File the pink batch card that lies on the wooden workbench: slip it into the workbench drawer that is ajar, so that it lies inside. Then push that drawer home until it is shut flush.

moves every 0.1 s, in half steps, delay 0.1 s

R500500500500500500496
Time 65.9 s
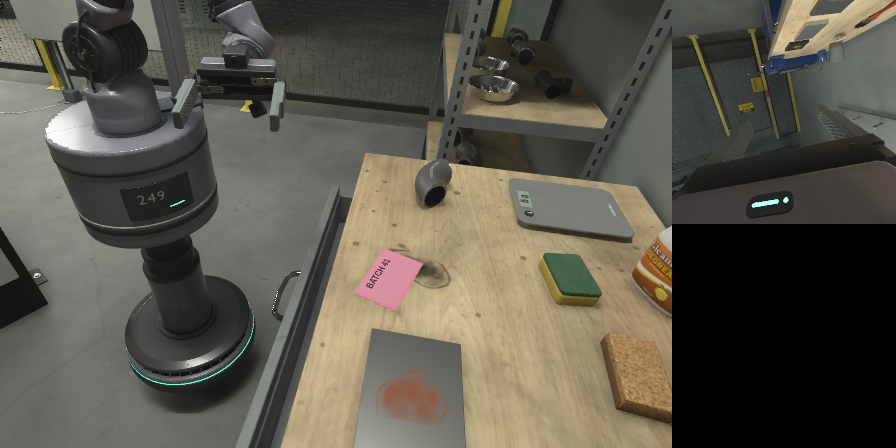C539 R466558372504507400600502504110e423486454

R506506499502506496500
R515516498508514490489
R526526496513524483500
R535536495517534475481
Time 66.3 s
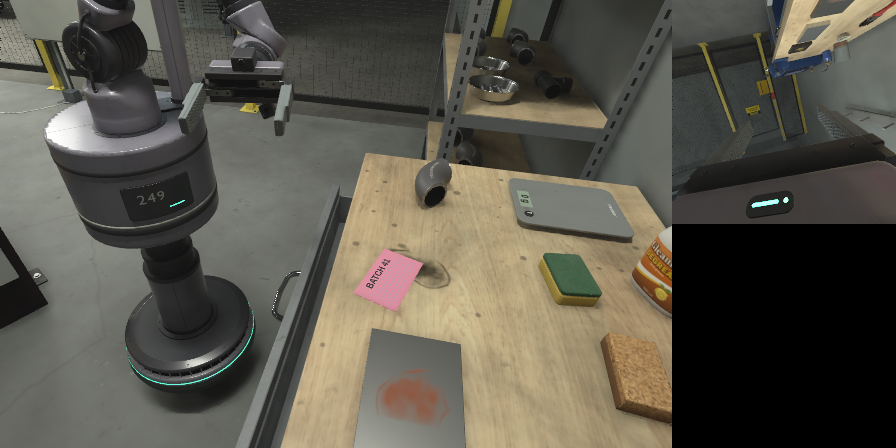C539 R469561371494512401600495493099e428489453

R545546496519538470500
R550550497519540467491
R552552496518540465500
R553552495517538463495
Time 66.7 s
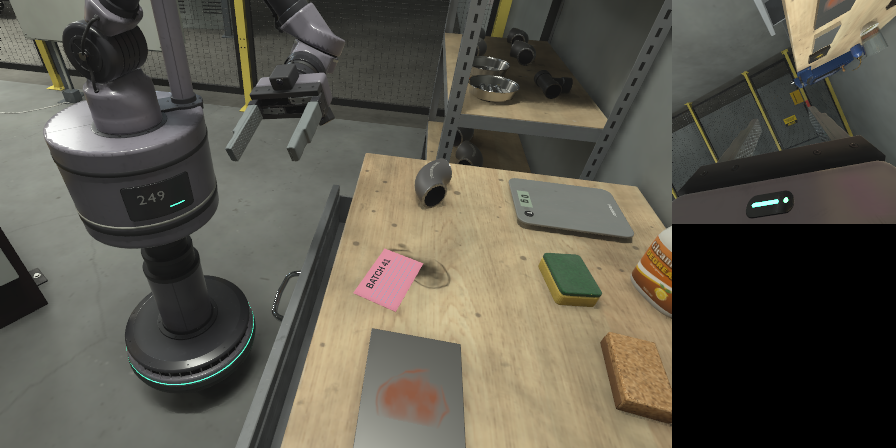C539 R480571370469530410589475461082e442500450

R549548496517538463500
R539540499516538462500
R524530501515540463500
R511518503516540464500
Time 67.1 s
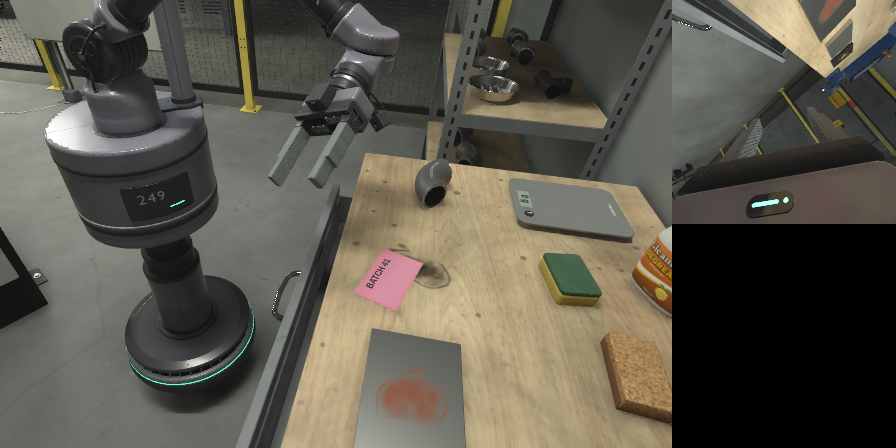C539 R488581371455551427563460433077e452511444

R507512503517540463500
R505512504517540463497
R505512504516540464500
R506510506516542464500
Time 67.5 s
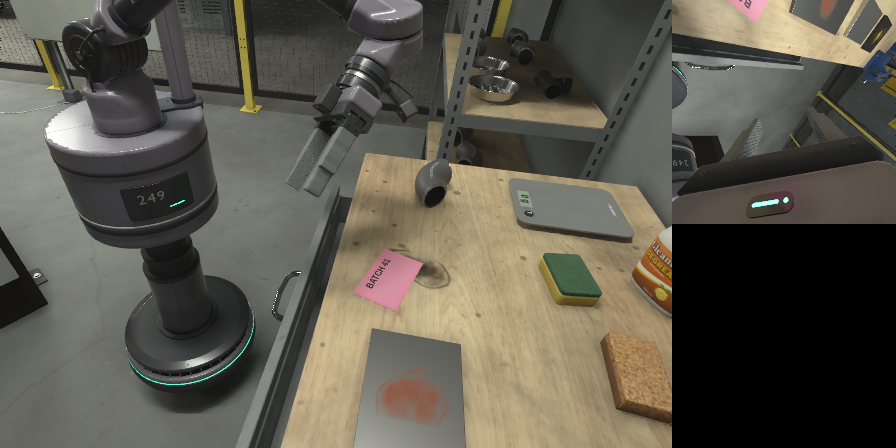C539 R490584372452571449527457414077e452515438

R508510505517542463500
R508510505517542463500
R508510505517542463500
R510508505517542463497
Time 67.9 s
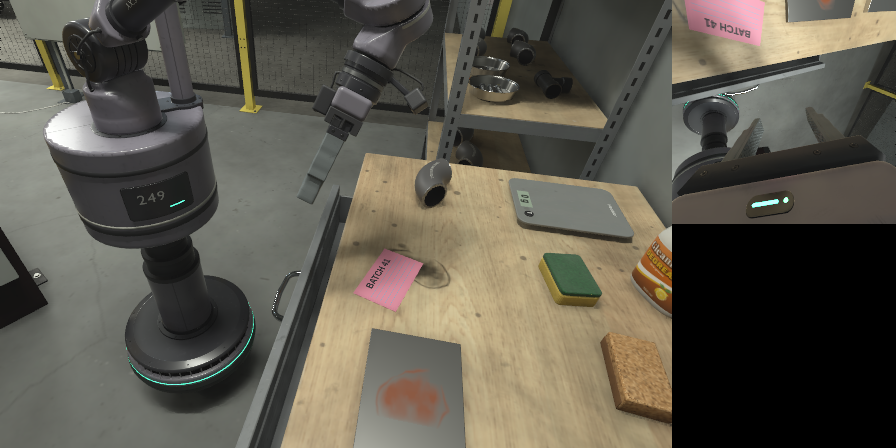C539 R493586374461588473488466407074e450517431

R512508504518542465500
R511508503518542465500
R511508503517544463500
R512506504516544464494
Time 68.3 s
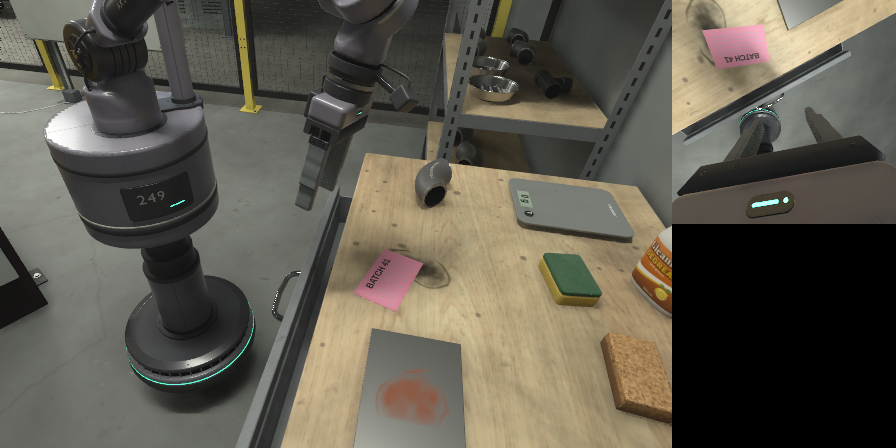C539 R496588375481598495452486413071e444515425

R520510502516542464500
R534520498515542463492
R553534495515544463500
R573550492515544463500
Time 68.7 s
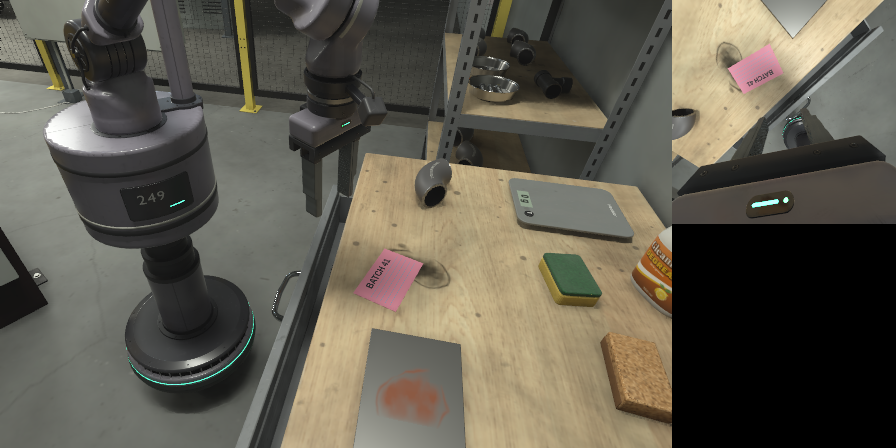C539 R504593375508599508426511433057e439512421

R585562490516544464500
R590564486516544464500
R590564486514540466500
R589564487512534467500
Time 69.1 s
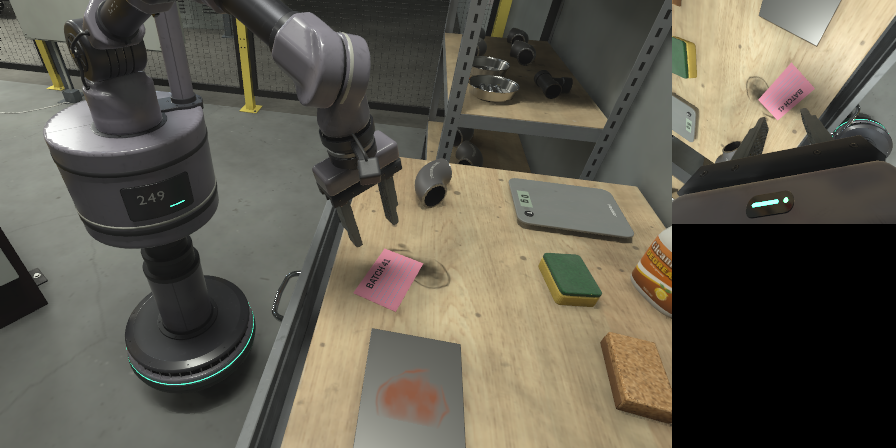C539 R524607373534593513415537462057e443523416

R575554489511528472500
R555540490508522479500
R532524494505514485500
R512510497
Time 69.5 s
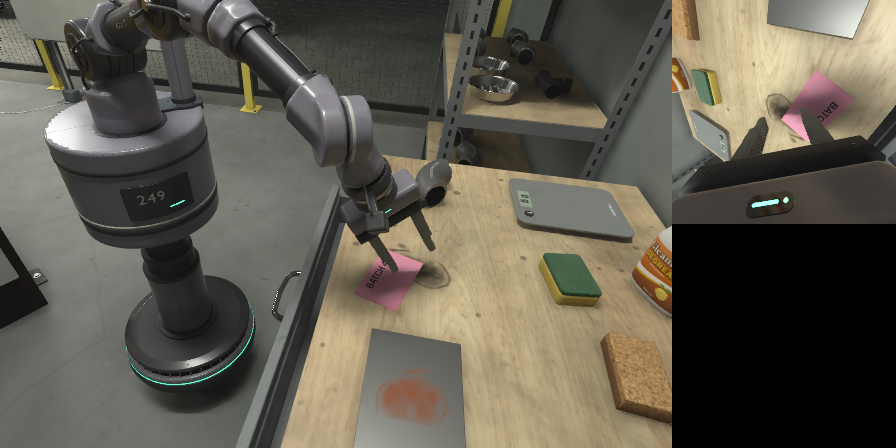C539 R536616372549586513417551478057e446532413

hold
hold
R500502500
R502516503
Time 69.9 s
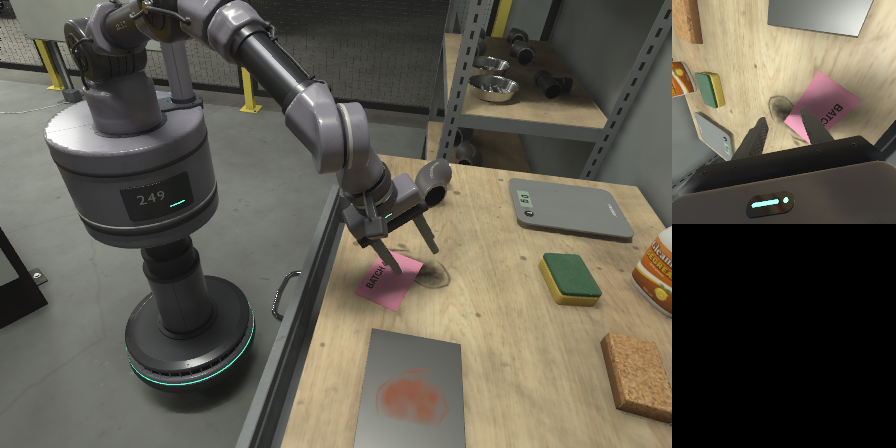C539 R537616371550585513417552479057e446531413

R506532506
R506534506
R500528504
R484516508501500497500
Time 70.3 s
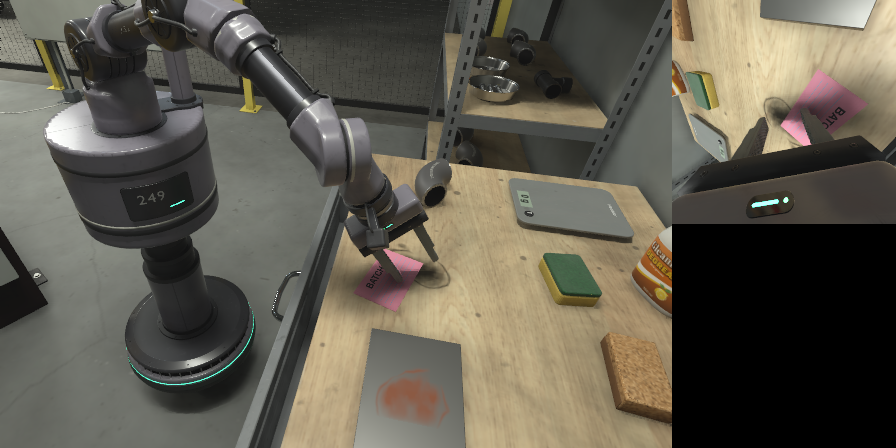C539 R538622372551585513417552479057e448534413

R467508511501500494500
R449508517505502490500
R438506522507502484500
R431504522507504481500
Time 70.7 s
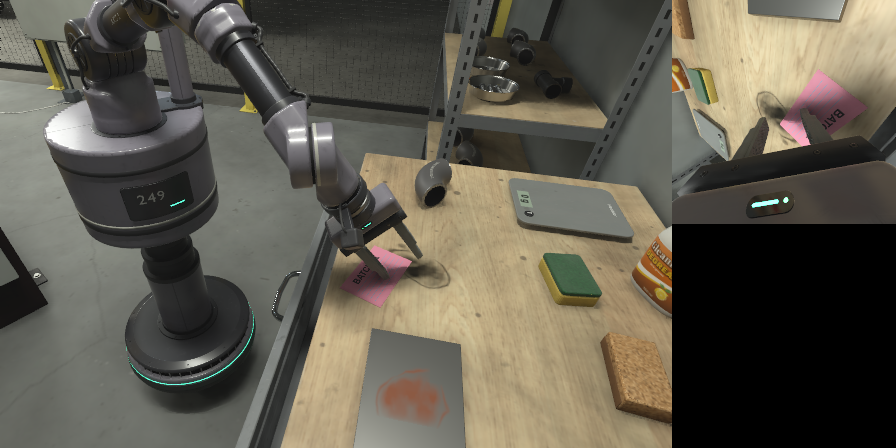C539 R528621375558580513422560480056e441523413

R433504521508504479500
R445506518507502481500
R458504512505502485500
R469496510505502490500
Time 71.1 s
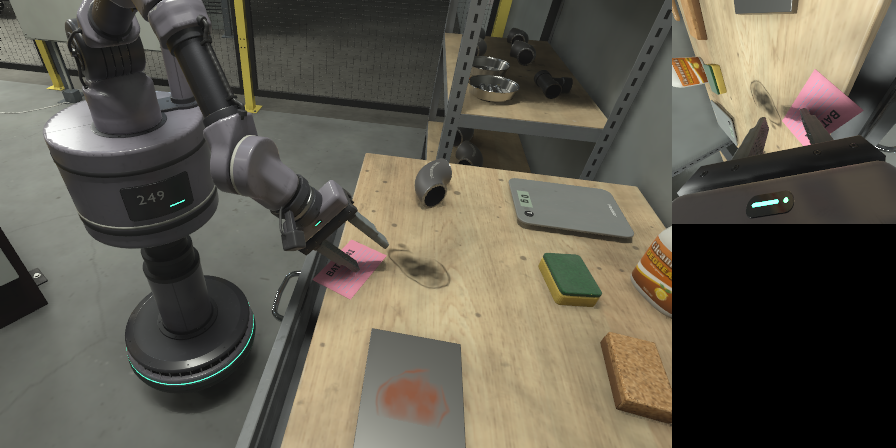C539 R517620378571569514432572485056e433516411

R472486508505500492500
R462484495504500491500
R448488485504500488500
R437490478506500482500
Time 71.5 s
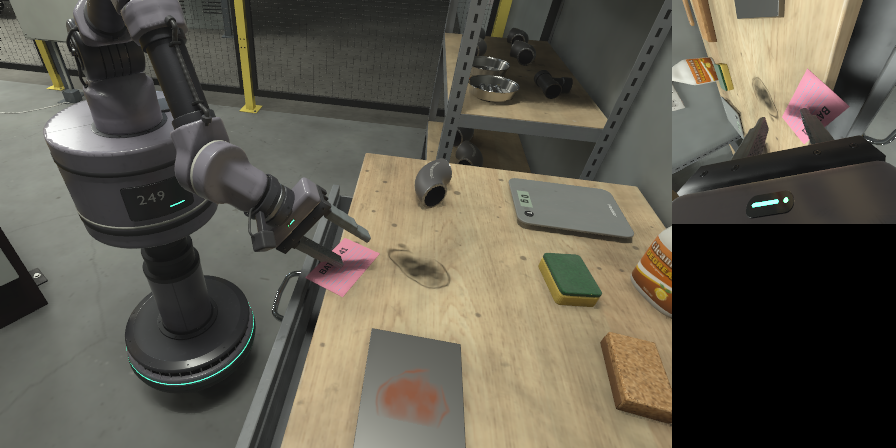C539 R508617377576563515438577487057e427513409

R431490477505500481500
R430490478505502481500
R435490479505502481500
R449494482505500485500
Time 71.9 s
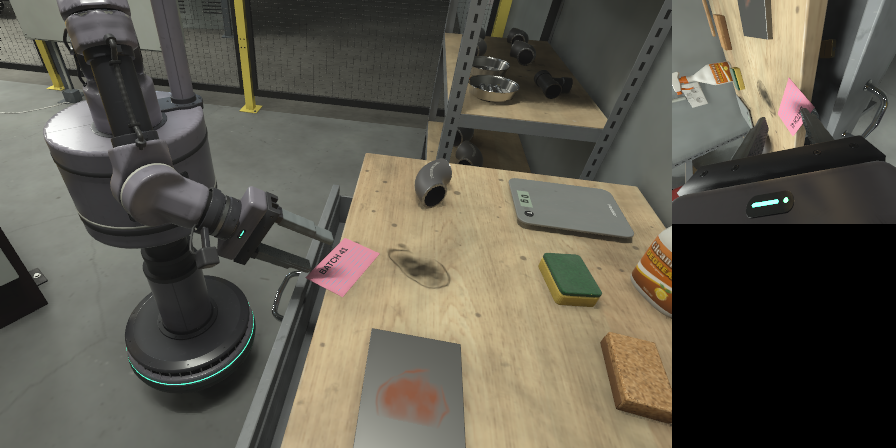C539 R493615372585551515450586490057e417514402

R466498486504500491500
R484498493501500494500
hold
R498500501
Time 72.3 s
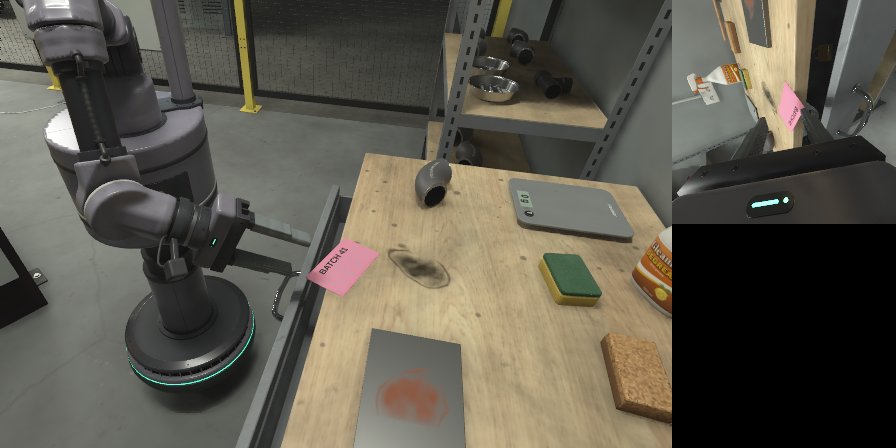C539 R489614371587547516454588491057e413516400

hold
R500502500
R501510502502500492500
R500520504504500483500
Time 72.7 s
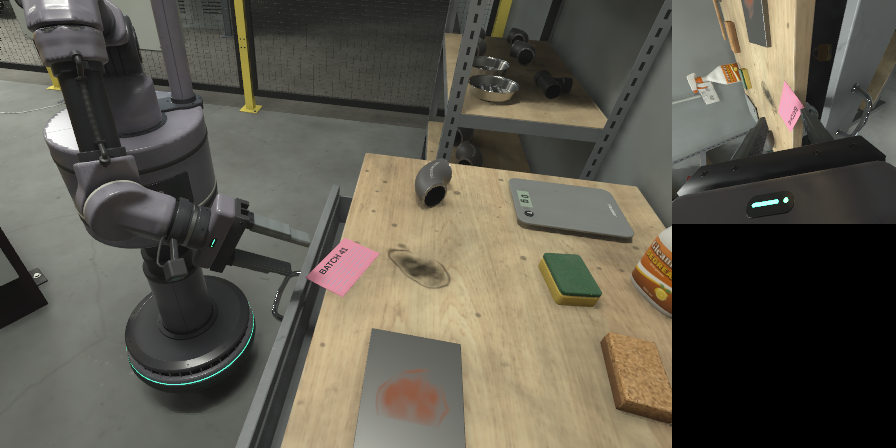C539 R489615371588545516456589492057e413517399

R497528507504500476500
R501532509505500471500
R512528509505500471500
R523522507504500472500
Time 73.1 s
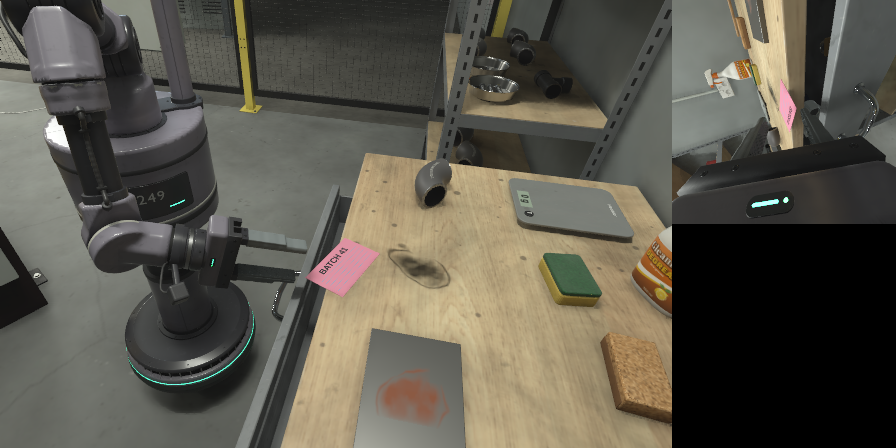C539 R490621373595526518474596495057e414531391

R534512509504500476500
R539506509504502483500
R537502507
R532500506
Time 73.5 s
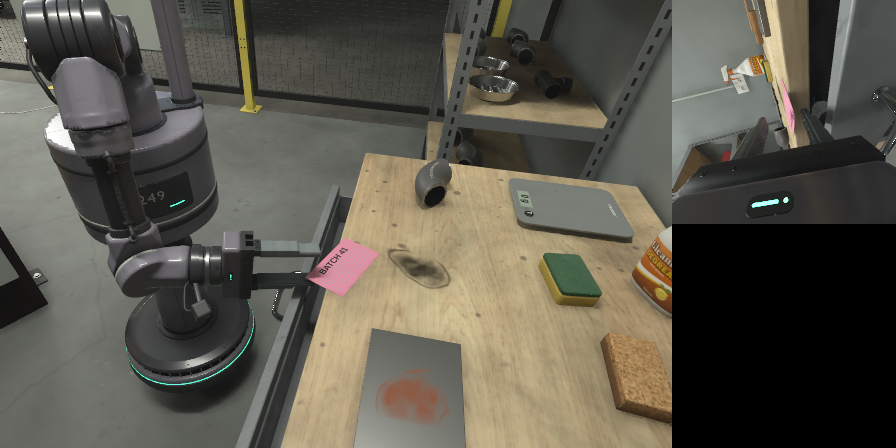C539 R497623374597514518486599497057e419540390

R518500506500500500500
hold
hold
R500500500500500500460
R500500500500500500460
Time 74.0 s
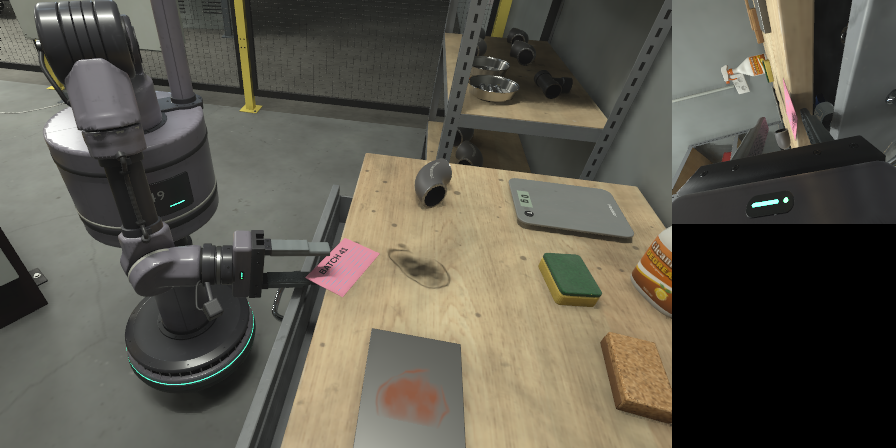C539 R500623375597514518486599497057e421540391

R500500500500500500460
R500500500500500500460
R500500500500500500466
hold
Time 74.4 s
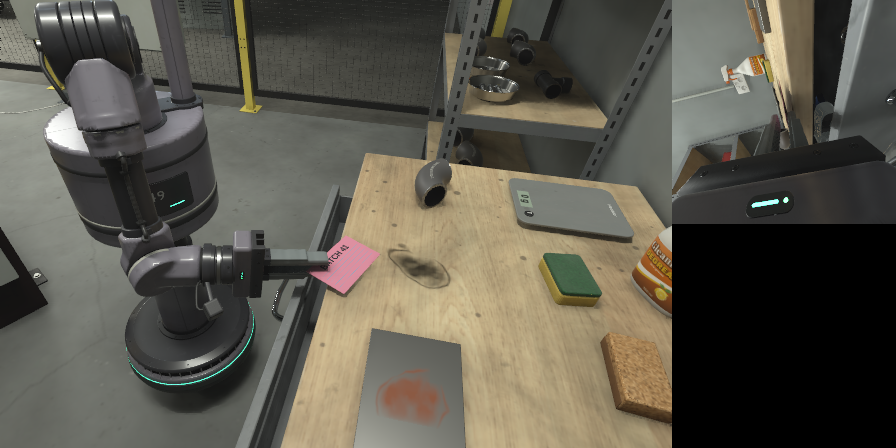C539 R500623375597514518486599497002e421540391

hold
hold
R497492499
R491476501
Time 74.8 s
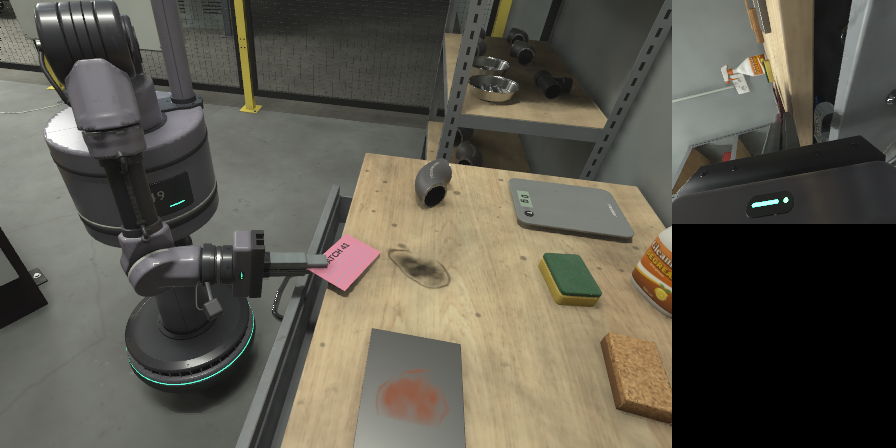C539 R499623375597514518486599497001e420540391

R490474504
hold
hold
hold
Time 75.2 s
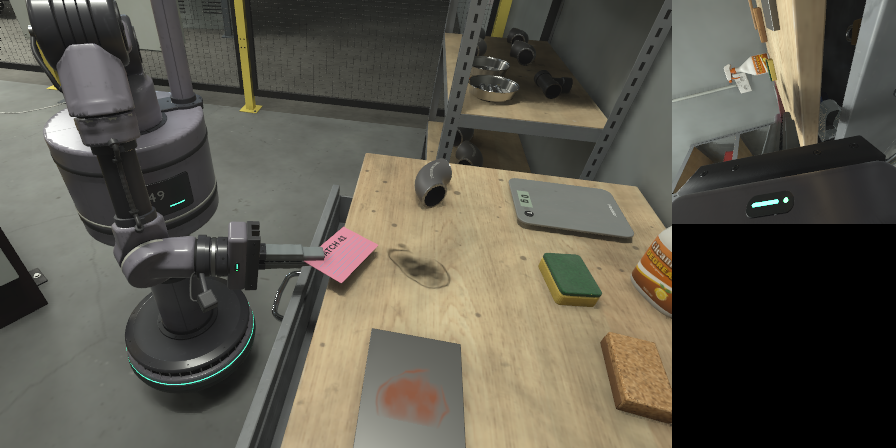C539 R498619375597514518486599497001e419536391

hold
R488492503501504509500
R474484507500510519500
R462476512500512526500
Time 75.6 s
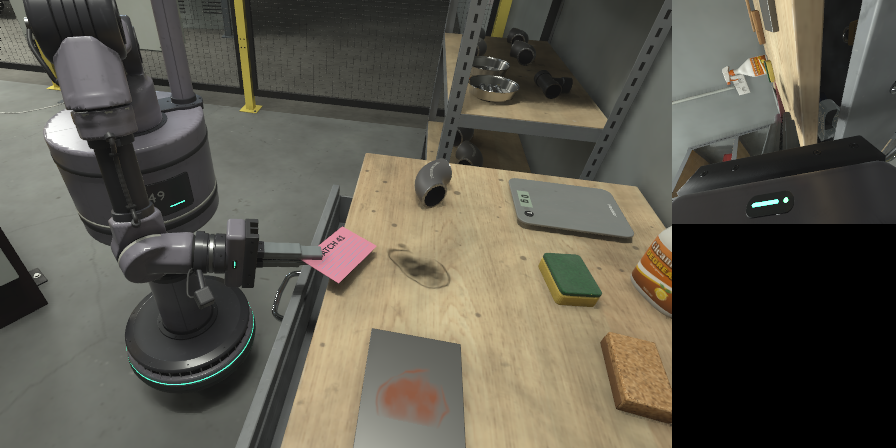C539 R495618376597520514480598498001e418530393

R457474515500514531500
R456474516501516532500
R457474517501514532500
R462478514500514535500
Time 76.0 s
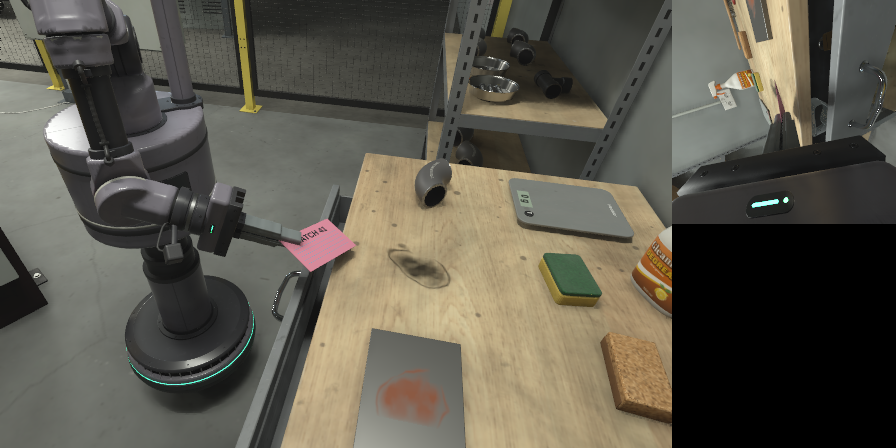C539 R486612379591542503458591502001e412510404

R467484511500514535500
R472490512499514533500
R476496510499516533500
R484508508502516534500
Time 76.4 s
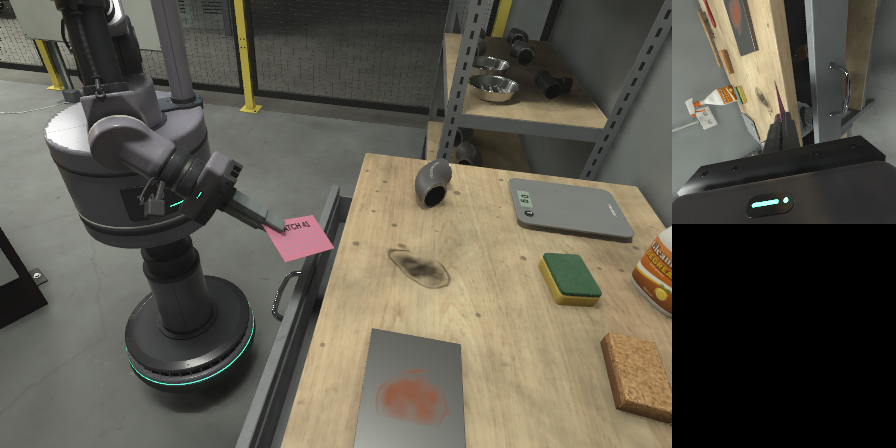C539 R479610381578562493438578508001e410496418

R493522507501514532500
R510538501500512526500
R528550497499508517500
R542558493499504510500
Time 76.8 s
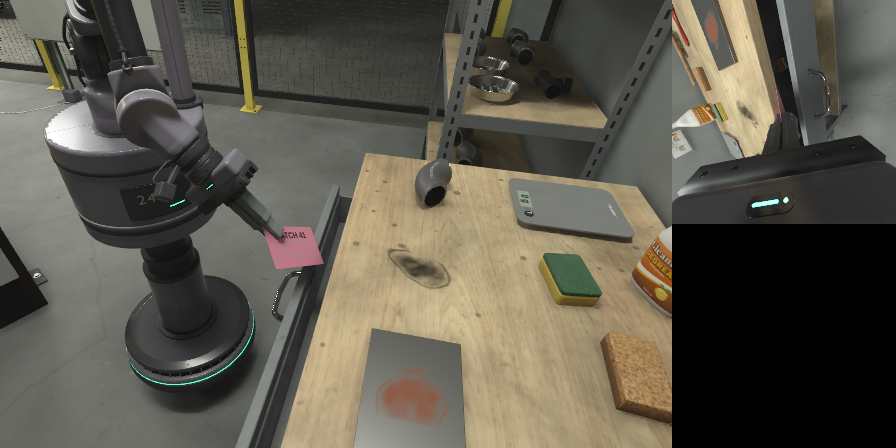C539 R481617382564576488426566515001e416496422

R547560492
R549558491
R548558489
R548558489
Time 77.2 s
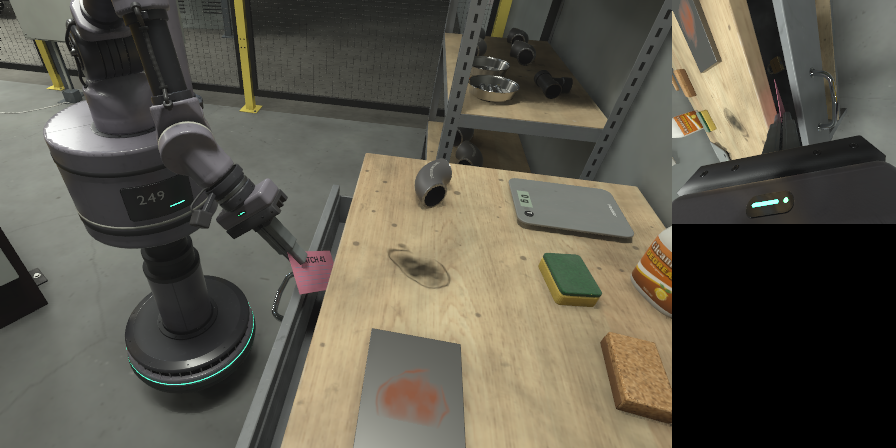C539 R491630380563577488425564515001e427506416

R548554489
R540546492
R532536494
R526530493
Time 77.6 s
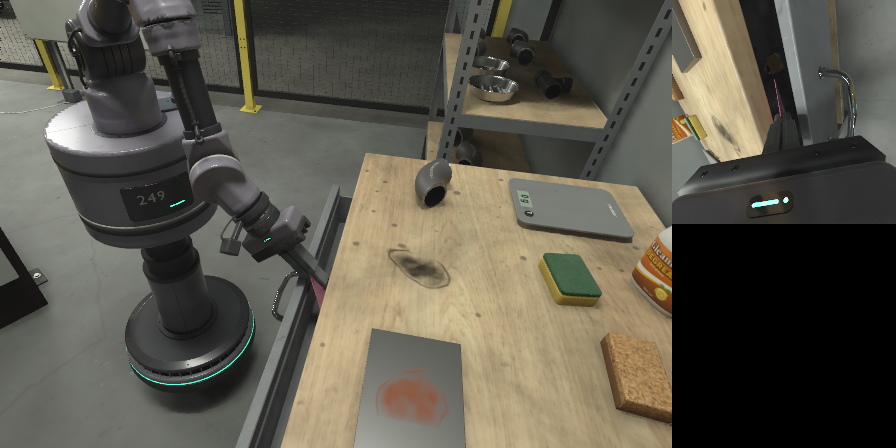C539 R500641378563577488424564515001e435516412

R522526494499500498510
R512514497499500498507
R504504500
hold
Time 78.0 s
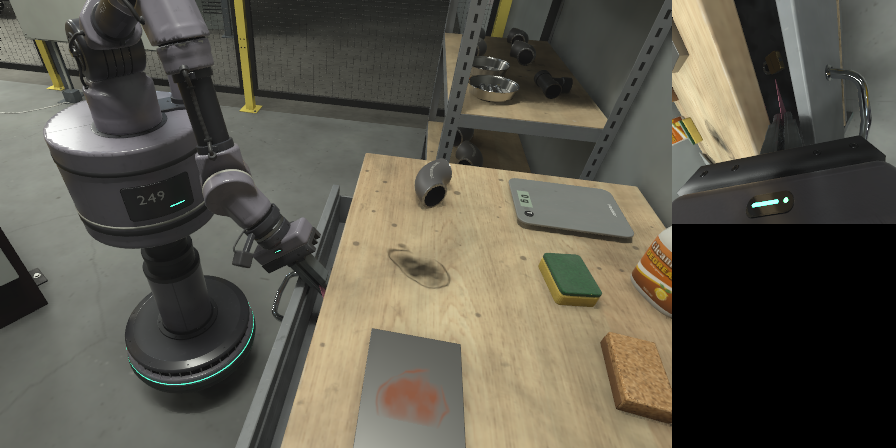C539 R503644377563577487425564515007e437520411

hold
hold
R498496501
R485482502
R471466506
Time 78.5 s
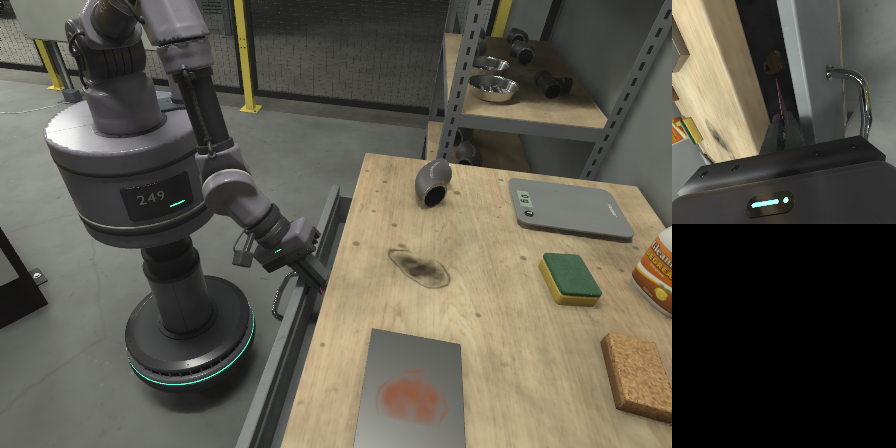C539 R502643378563576487425564515007e436518412

R459452509
R454446510
R460452508
R469464507
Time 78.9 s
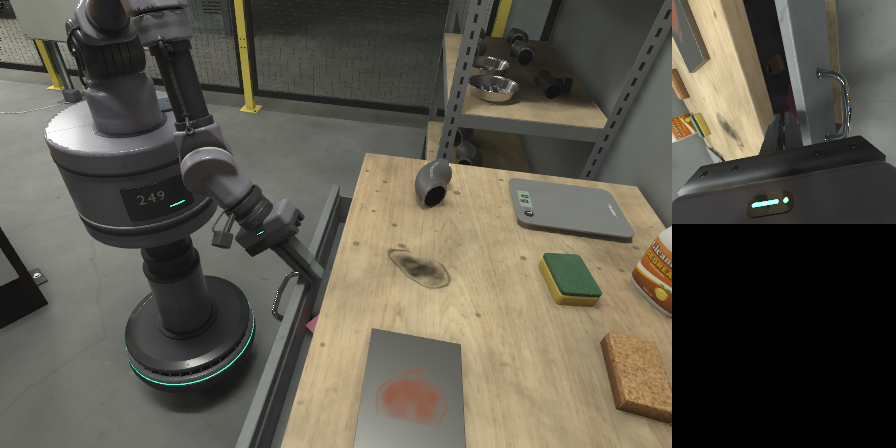C539 R493633379563576487425565515007e428508415

R484480505
hold
hold
hold
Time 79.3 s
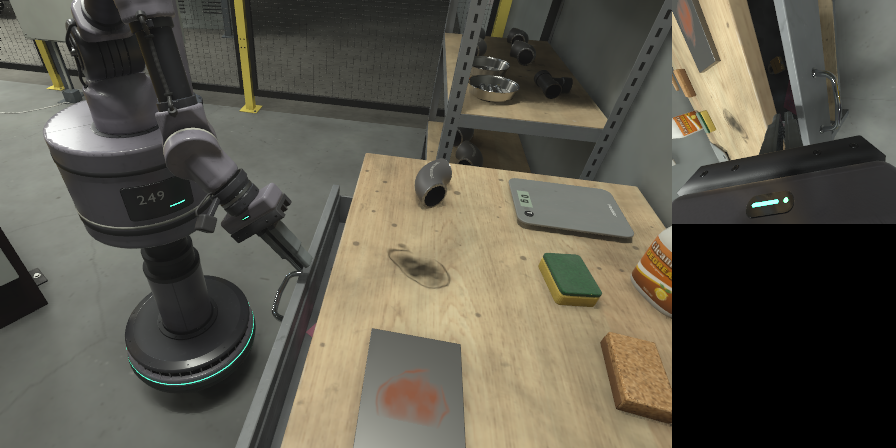C539 R491629380563576487425564515007e426505416

R477506505501500497500
R451514512500500493500
R432526516498500489500
R424542519497500488500
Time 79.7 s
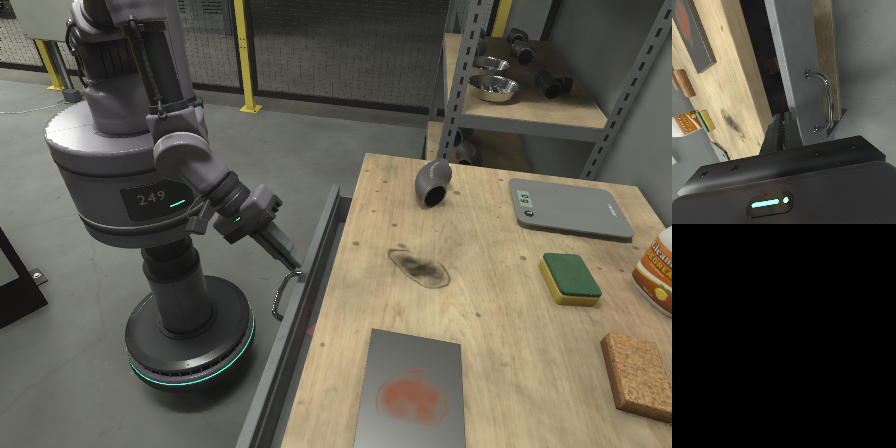C539 R483631382566574487427567515007e422506412

R433564518497500488500
R448582515497500488500
R475590509498500489500
R498586504499500491500
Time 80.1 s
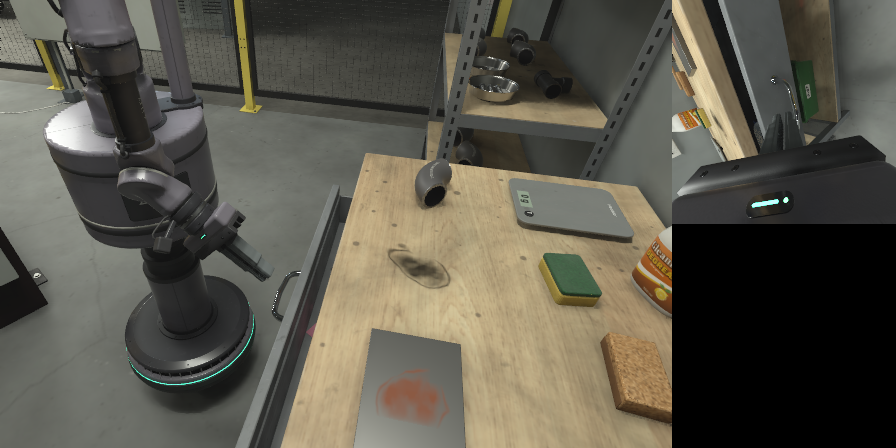C539 R471646385572567485434574513007e420523398

R518570498499500494500
R532548494
R544524491
R553506491500502500500
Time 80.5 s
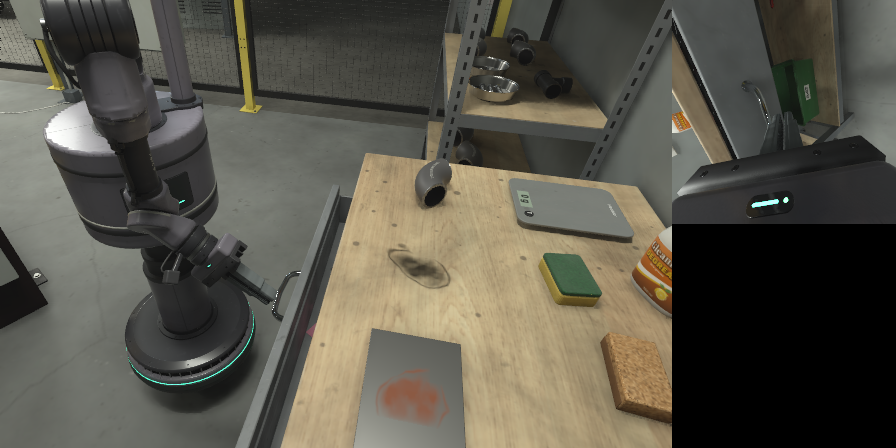C539 R475660385575564485437577512007e425536394

R564500489
R578498485
R582496484
R578494485
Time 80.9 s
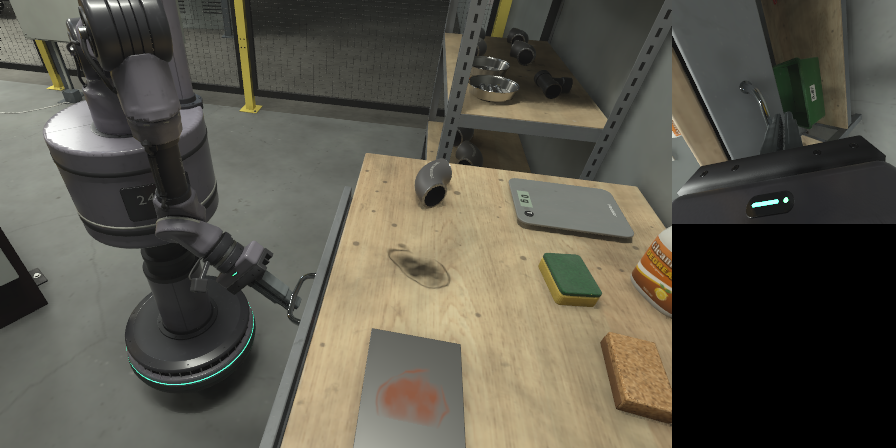C539 R490661382575565485437576513006e435538400

R572492486
R563492487
R544492491
R527492495
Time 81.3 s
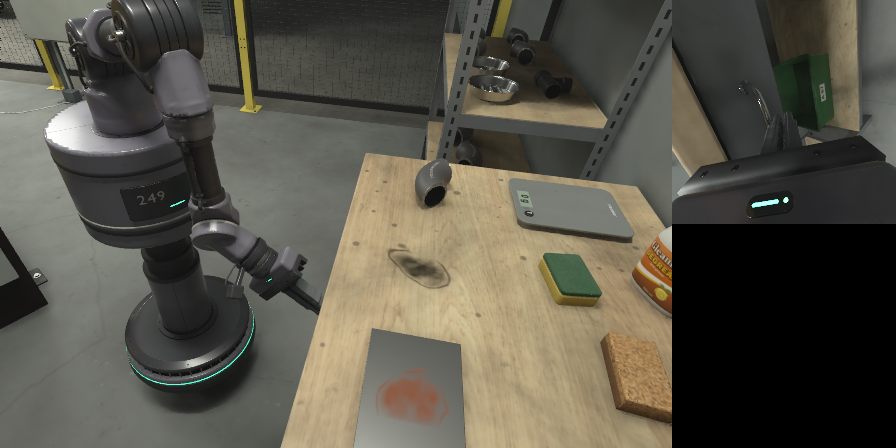C539 R504661379575565485437576513006e441539404

R520492497
R517496497
R514498496
hold
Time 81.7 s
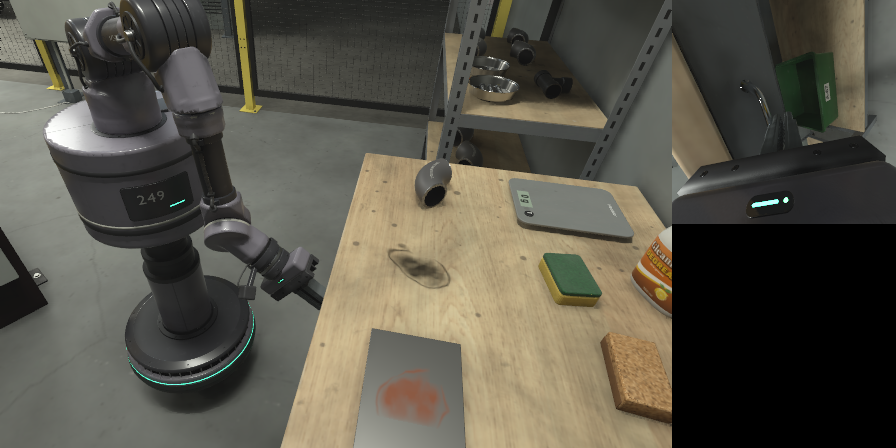C539 R507660378575565485437576513005e442539405

hold
R491498501
R466494507499500498516
R439488512
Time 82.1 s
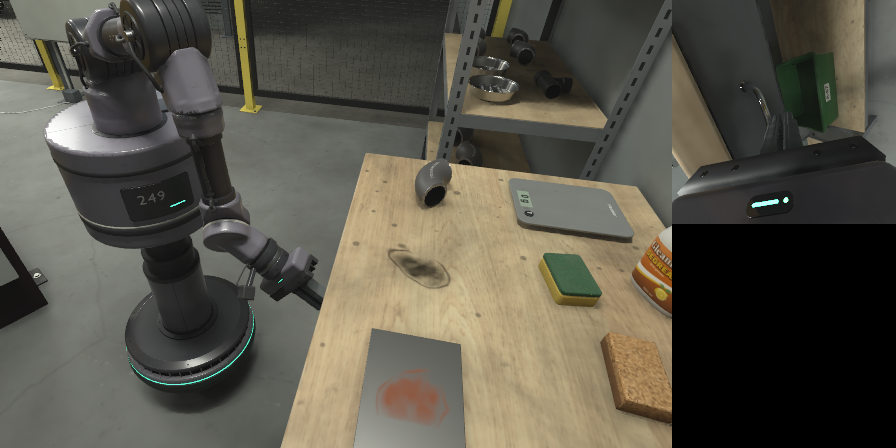C539 R504659379575564484437577513007e440538404

R428482514500500500540
R430468515501498502540
R436456514501498502540
R448460511500500500540
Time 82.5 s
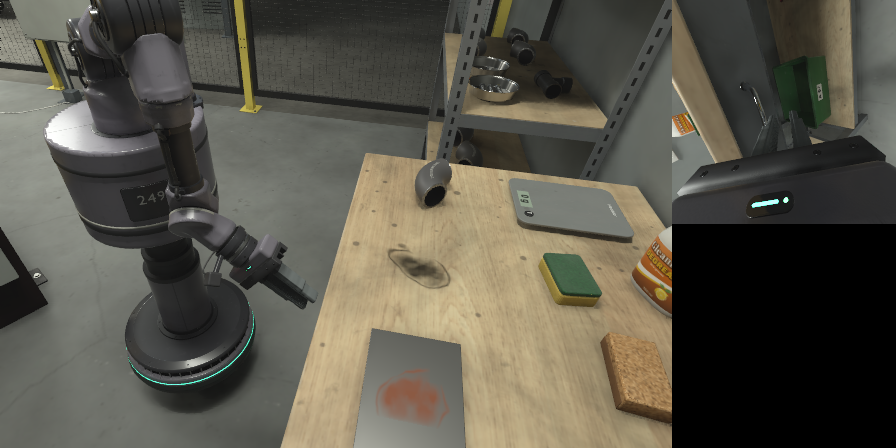C539 R489653382575564484437577513043e432530401

R465472508502500499540
R482486504502498499540
R494494501500498500528
hold
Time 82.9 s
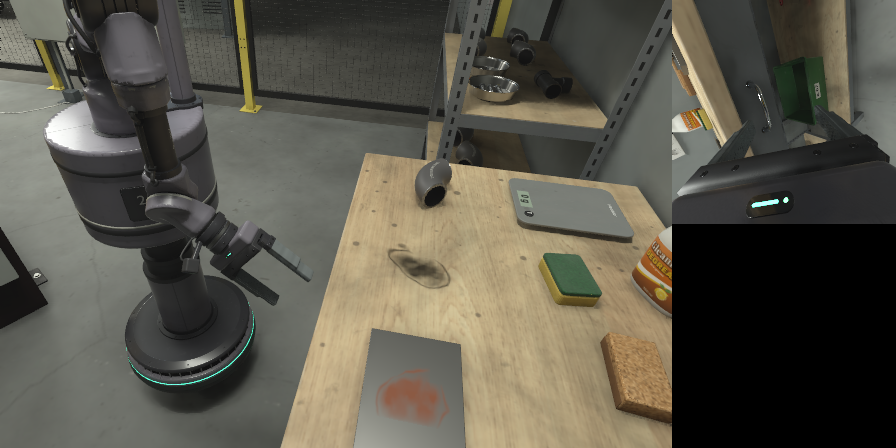C539 R484649383575564485437577513110e428526401

hold
hold
hold
hold
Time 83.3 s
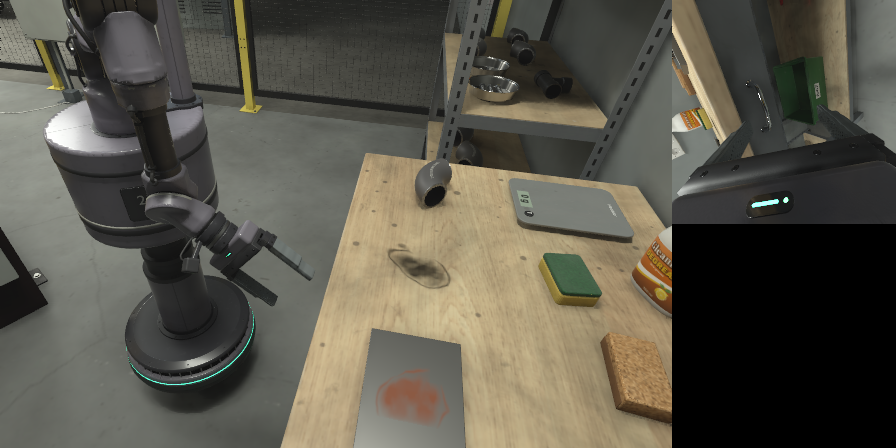C539 R484649383575564485437577512110e428526401

hold
hold
hold
hold
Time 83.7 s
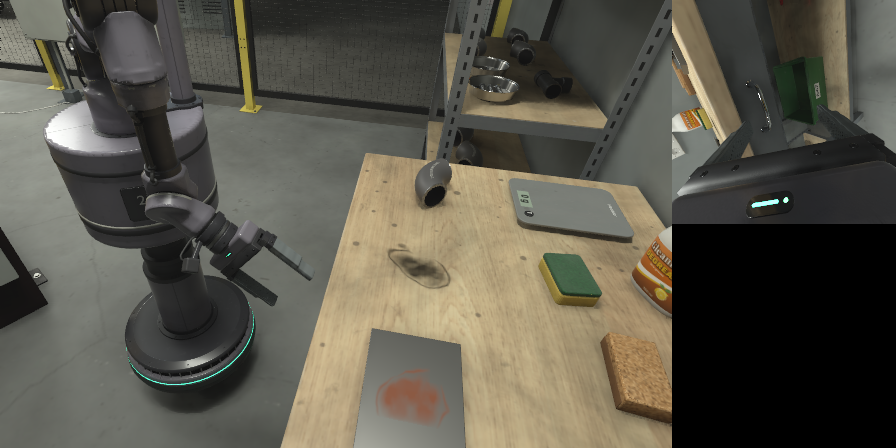C539 R484649383575564485437577512110e428526401

done
